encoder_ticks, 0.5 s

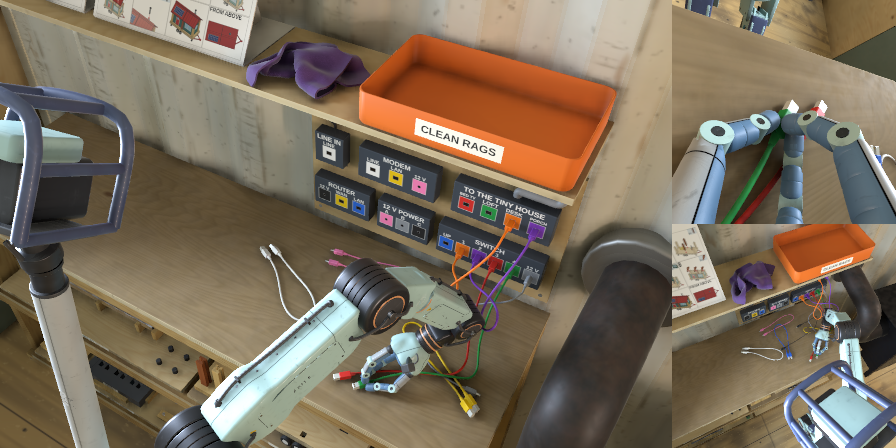R joints 22 56 77 18 93 -97, 383 -88 16, -60 54 -59, 50 83 25, 6, tips 0 -13 147, 7 2 144, -2 12 145. Torso joints 283. Base. Camera -358 -457 1298, 61 37 -70, 52 -86 0
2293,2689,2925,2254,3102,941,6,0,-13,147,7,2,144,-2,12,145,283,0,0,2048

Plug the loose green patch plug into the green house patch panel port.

2291,2681,2932,2253,3097,943,0,0,-1,142,-2,-1,140,3,-2,139,283,0,0,2048
